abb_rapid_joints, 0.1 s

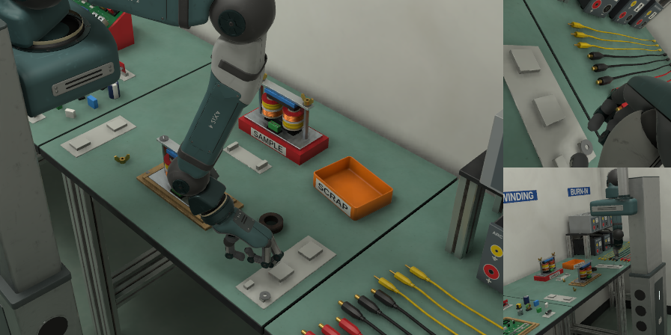R joints 59 86 118 -60 0, 254 -289 58, 0 1 -100, 52 -86 0, 18, tips 17 24 106, 17 70 108, 6 43 74. Torso joints 935. Base. Camera -419 -1095 1136, 50 60 -62, 76 -65 -1
MoveAbsJ [58.6,85.6,117.7,-60.0,0.3], vmax, fine, tool0;
g_MoveTo 17.9;
Set_thumb [17.3,23.9,106.4];
Set_index [17.0,70.2,107.7];
Set_middle [6.4,43.4,74.2];
Set_torso [934.6];
Set_base [0.0,0.0,0.0];

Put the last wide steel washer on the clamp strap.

MoveAbsJ [61.9,87.7,112.0,-56.4,0.2], vmax, fine, tool0;
g_MoveTo 18.3;
Set_thumb [17.3,24.0,106.4];
Set_index [17.2,70.6,107.6];
Set_middle [6.4,43.5,73.8];
